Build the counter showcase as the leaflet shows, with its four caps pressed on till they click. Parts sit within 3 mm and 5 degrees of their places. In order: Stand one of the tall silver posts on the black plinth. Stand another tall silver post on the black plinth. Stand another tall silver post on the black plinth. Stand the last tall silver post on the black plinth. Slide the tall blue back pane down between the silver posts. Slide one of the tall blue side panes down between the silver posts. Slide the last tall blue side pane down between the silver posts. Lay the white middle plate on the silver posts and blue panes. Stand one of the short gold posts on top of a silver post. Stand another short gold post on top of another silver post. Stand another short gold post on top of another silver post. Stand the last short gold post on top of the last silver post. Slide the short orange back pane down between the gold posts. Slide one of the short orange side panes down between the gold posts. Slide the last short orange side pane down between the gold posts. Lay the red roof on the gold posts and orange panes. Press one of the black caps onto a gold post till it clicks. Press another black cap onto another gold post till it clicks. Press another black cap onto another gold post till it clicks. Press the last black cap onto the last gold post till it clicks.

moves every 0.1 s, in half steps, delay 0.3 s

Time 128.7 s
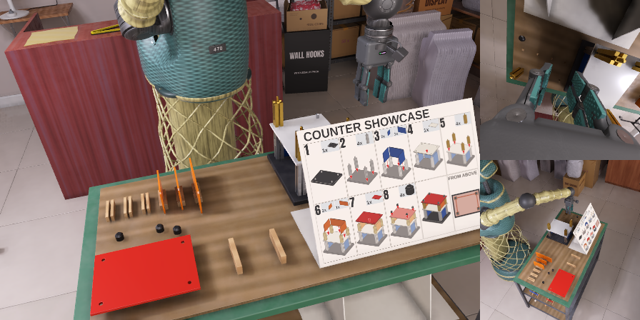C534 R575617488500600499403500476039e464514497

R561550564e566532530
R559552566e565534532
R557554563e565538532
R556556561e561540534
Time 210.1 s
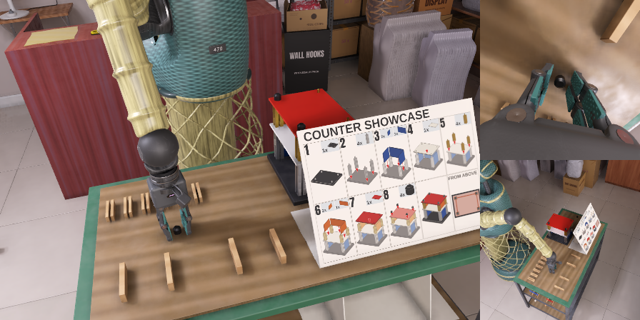C534 R447671432501600499408501461035e420509485

hold
R500496502
R502476500
R502454500
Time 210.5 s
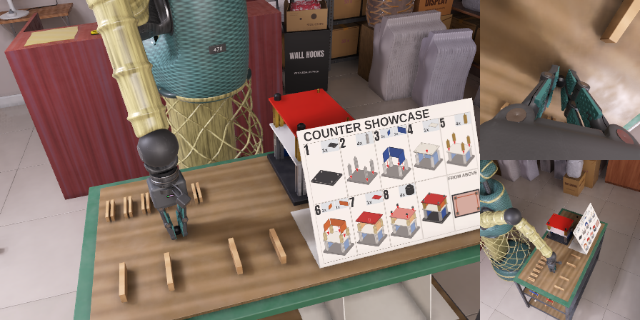C534 R447671432501600499408501461015e420509485

R502438502
R501432504
R506428503
R508426501
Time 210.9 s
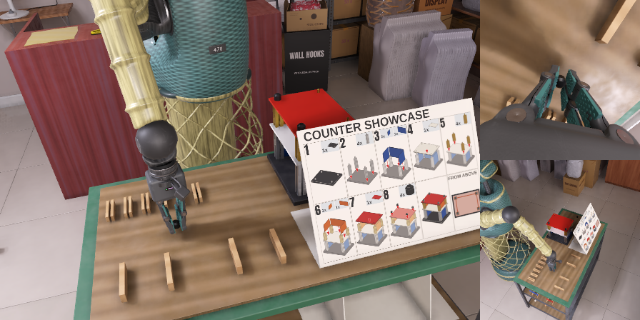C534 R447664432501600499408501461015e419506487

R510422502
R513420505
R519420506
R525420507
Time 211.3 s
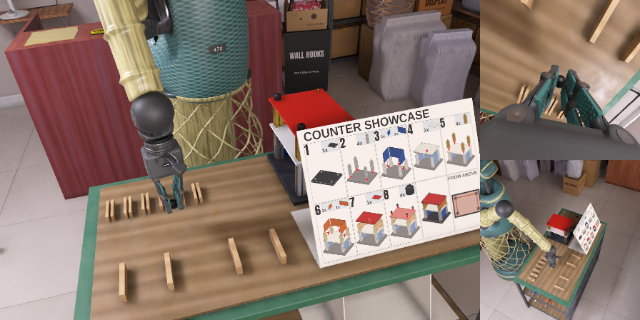C534 R448648432501600499408501461015e416496495

R533420510
R540422514
R552428516e512470537
R565436520502500500500e521476532
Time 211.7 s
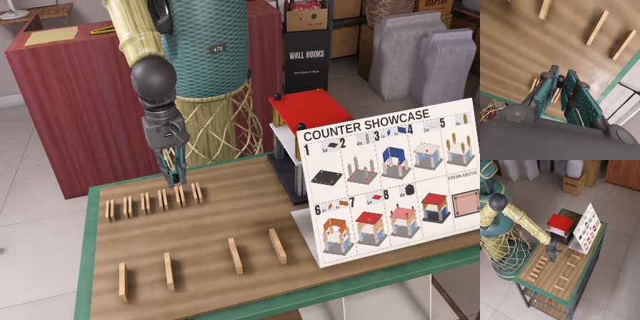C534 R453630434501600499408501461015e414486505

R579452525e537484529
R591466527e548490525
R600482529
R602492529
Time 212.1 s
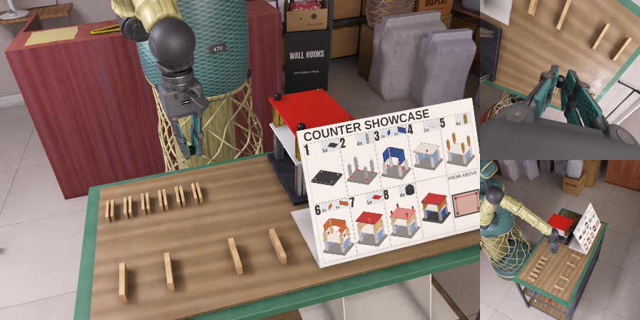C534 R465615438501600499408500461015e417479514

R602496531
R602494531
R604494531
R604496531
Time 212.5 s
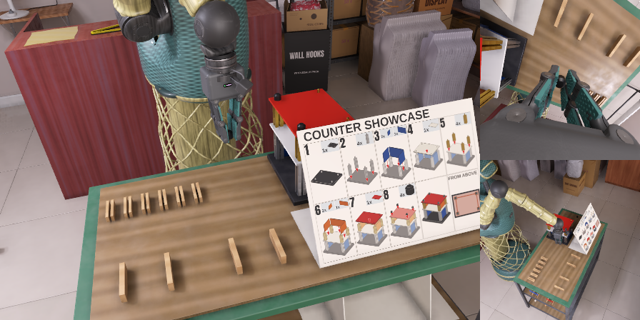C534 R486612445500600500408500461015e431478519

R604498531
R602496531
R602494531
R604494531498500498500
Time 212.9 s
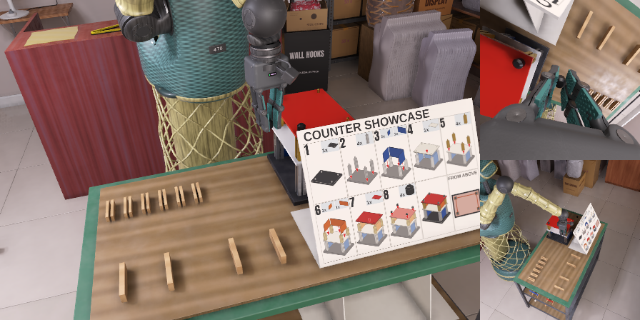C534 R509610452500600500408500461015e445480523

R604498533
R602500531e557524510
R598504530e542528493
R591508527e532532483
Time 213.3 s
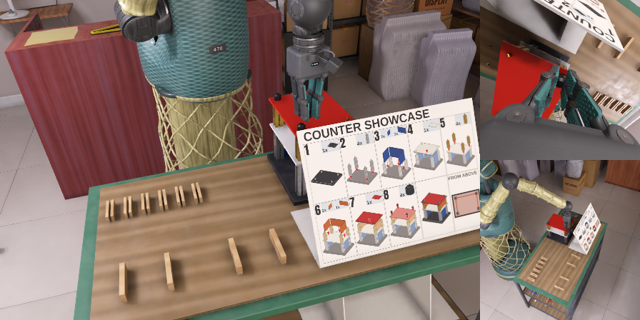C534 R529609458500600499408500461015e460483527

R563518520e525528484
R534522512e513520482
R513514506e501510484
Re497504493
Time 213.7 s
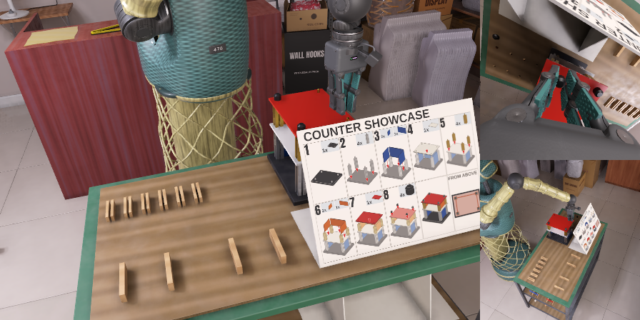C534 R552610465500600499408500461015e470490528

R498500500
hold
hold
R498508500
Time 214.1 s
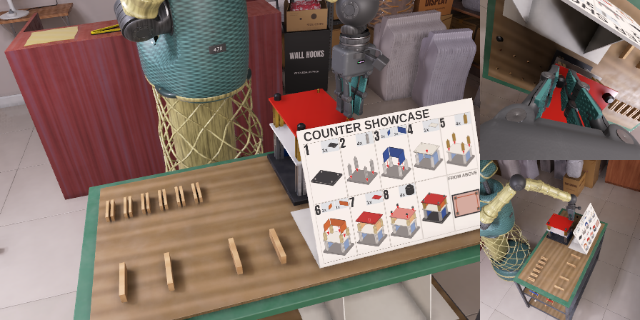C534 R555613466501600499408500461015e472493525

R498516502
R498520502
R500520500
R500520500
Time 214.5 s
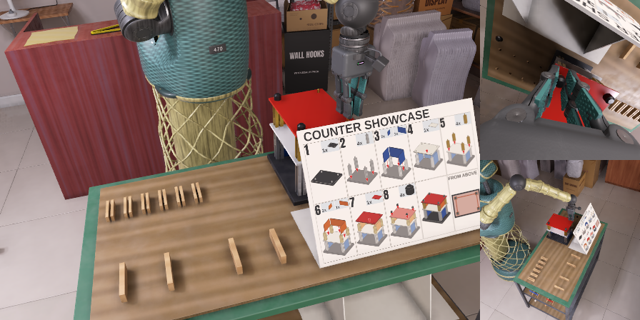C534 R555614466501600499408500461015e472493525

R500522500
R500522500
R500526500
R500528500
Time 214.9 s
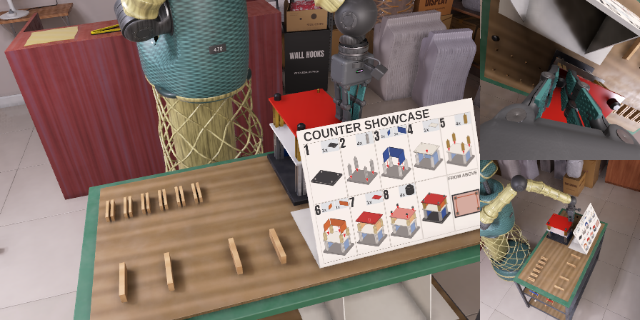C534 R555618466501600499408500461015e473495524

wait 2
R500516500
R500506500502500502520
R500504500
hold
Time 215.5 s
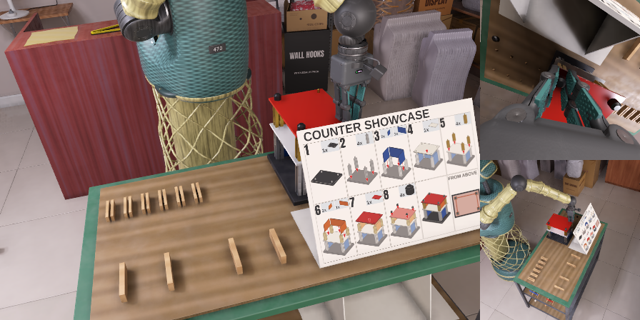C534 R555619466501600498408501461015e474495524

hold
R500496500
R500478500
R502456502
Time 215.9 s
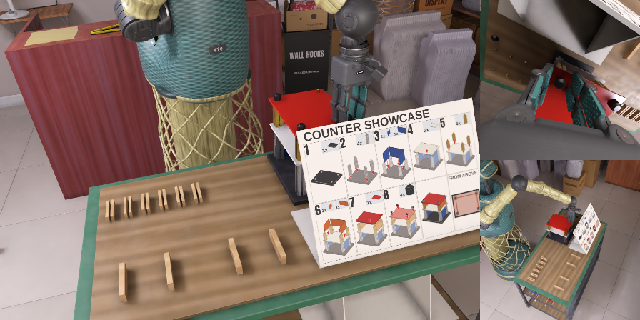C534 R555619466500600499408500461035e474495524

R511442506
R524448511
R546480517e506510491
R565516524e519532475
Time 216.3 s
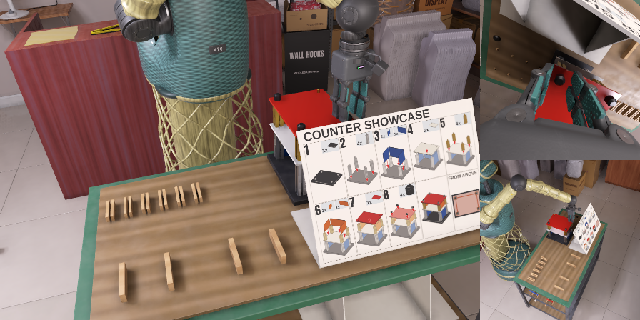C534 R555614466500600499408500461035e473493525

R573544526e531548465
R574558528e535558462
R573568532e533570453
R571572531e535576454
